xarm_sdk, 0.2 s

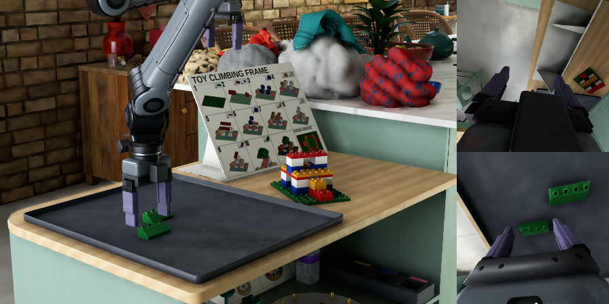R -85 -253 45, 0 0 -100, 100 3 0, 80. L 546 118 326, 0 0 -100, 0 -100 0, 94. Base. Camera -1076 -1389 540, 72 66 -24, 68 -74 0
right.set_servo_cartesian([-85.2, -253.2, 45.2, -179.9, 0.1, 91.8])
right.set_gripper_position(723)
left.set_servo_cartesian([545.8, 117.8, 325.7, 180.0, 0.0, 0.0])
left.set_gripper_position(850)
base.move(0.0, 0.0, 0.0)

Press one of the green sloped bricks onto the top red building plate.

right.set_servo_cartesian([-84.0, -252.8, 34.1, -179.9, 0.2, 91.8])
left.set_servo_cartesian([545.9, 117.9, 325.8, 180.0, 0.0, 0.0])
base.move(0.0, -0.1, 0.0)
